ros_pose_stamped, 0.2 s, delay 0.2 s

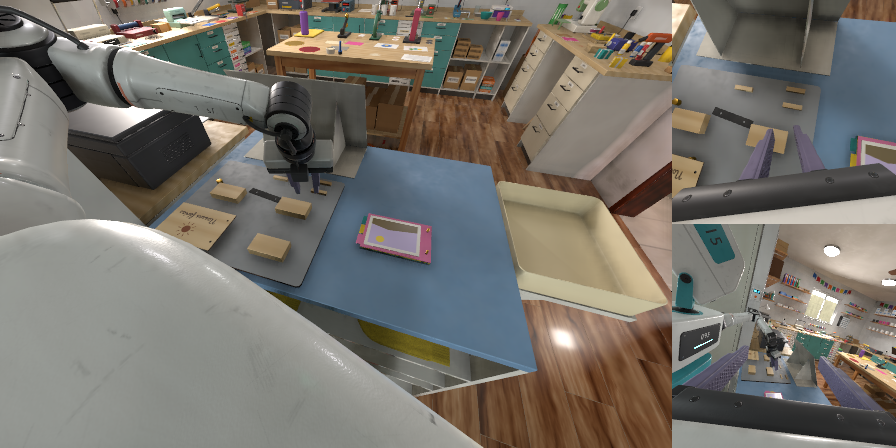R 425 -227 450, 2 100 -7, 99 0 16, 128. L 461 350 92, 33 25 -91, 59 -81 -1, 36. Base. Head 34 50. Camera 134 43 471, 54 36 -76, 55 -83 0
right_pose: {position: {x: 0.4247, y: -0.2274, z: 0.4504}, orientation: {x: -0.479, y: -0.552, z: -0.522, w: 0.439}}
right_gripper: {position: 0.1280}
left_pose: {position: {x: 0.4612, y: 0.3504, z: 0.0923}, orientation: {x: -0.929, y: -0.302, z: -0.202, w: 0.071}}
left_gripper: {position: 0.0356}
base: {forward: 0.0000, left: 0.0000, turn_left: 0.000}
head: {pan: 0.587, tilt: 0.868}

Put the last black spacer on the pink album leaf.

right_pose: {position: {x: 0.4252, y: -0.2275, z: 0.4502}, orientation: {x: -0.479, y: -0.552, z: -0.522, w: 0.439}}
left_pose: {position: {x: 0.4480, y: 0.4313, z: 0.0810}, orientation: {x: -0.748, y: -0.559, z: -0.277, w: 0.227}}
base: {forward: -0.0002, left: 0.0000, turn_left: 0.000}
head: {pan: 0.587, tilt: 0.867}
